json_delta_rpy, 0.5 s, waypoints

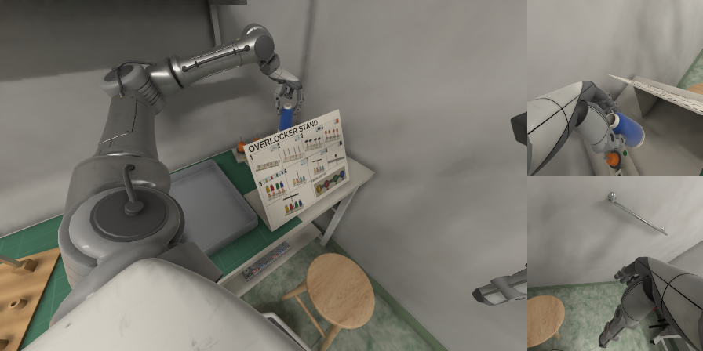R 349 -161 322, 0 0 -100, 54 -84 0, 104, tips 9 -10 133, 25 112 135, 7 113 135, -11 113 131. L 662 376 271, 0 0 -100, -79 61 0, 38, tips 14 -23 134, 26 -77 136, 7 -77 135, -11 -46 60. Base. Camera 119 53 552, 56 45 -70, 62 -78 0

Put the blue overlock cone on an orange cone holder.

{"right": {"position": {"x": 0.2, "y": -0.1, "z": -0.1}, "thumb": {"thumb_x": 0.0, "thumb_y": 0.1, "thumb_z": 0.0}, "index": {"index_x": 0.0, "index_y": -0.1, "index_z": 0.0}, "middle": {"middle_x": 0.0, "middle_y": -0.1, "middle_z": 0.0}, "ring": {"ring_x": 0.0, "ring_y": -0.1, "ring_z": 0.0}}, "left": {"position": {"x": 145.8, "y": 63.0, "z": -31.4}, "rotation": {"roll": 0.2, "pitch": 0.0, "yaw": 32.7}, "grip": 0.22, "thumb": {"thumb_x": 1.0, "thumb_y": -14.9, "thumb_z": -3.0}, "index": {"index_x": -1.6, "index_y": 9.1, "index_z": -2.0}, "middle": {"middle_x": 0.1, "middle_y": 5.3, "middle_z": -2.0}, "ring": {"ring_x": 0.0, "ring_y": 0.2, "ring_z": 0.3}}}
